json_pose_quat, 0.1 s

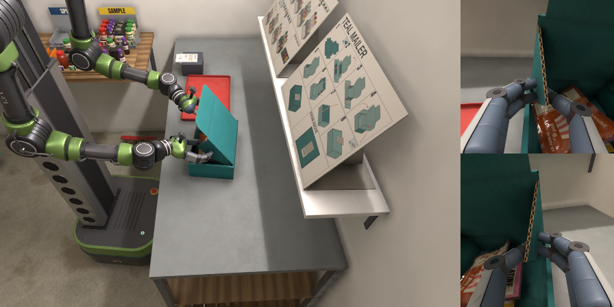R 535 -108 951, 96 8 -28, 8 -100 -1, 0, tips 0 -8 144, 12 8 144, -12 5 144. L 533 110 950, 96 -8 -29, -8 -100 1, 0, tips 0 9 143, 12 -7 144, -12 -5 144. Base. Camera 650 -817 1806, -3 64 -77, 100 8 2
{"right": {"position": [0.535, -0.108, 0.951], "rotation": [0.026, -0.798, -0.030, -0.601], "gripper": 0.000, "thumb": [0.000, -0.008, 0.144], "index": [0.012, 0.008, 0.144], "middle": [-0.012, 0.005, 0.144]}, "left": {"position": [0.533, 0.110, 0.950], "rotation": [0.027, 0.801, -0.031, 0.597], "gripper": 0.000, "thumb": [0.000, 0.009, 0.143], "index": [0.012, -0.007, 0.144], "middle": [-0.012, -0.005, 0.144]}, "base": [0.000, 0.000, 0.000]}

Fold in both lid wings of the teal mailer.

{"right": {"position": [0.530, -0.109, 0.932], "rotation": [0.061, -0.749, -0.069, -0.656], "thumb": [0.000, 0.011, 0.133], "index": [0.012, -0.016, 0.133], "middle": [-0.012, -0.002, 0.140]}, "left": {"position": [0.529, 0.112, 0.932], "rotation": [0.062, 0.750, -0.070, 0.655], "thumb": [0.000, -0.011, 0.131], "index": [0.012, 0.018, 0.132], "middle": [-0.012, 0.000, 0.141]}}
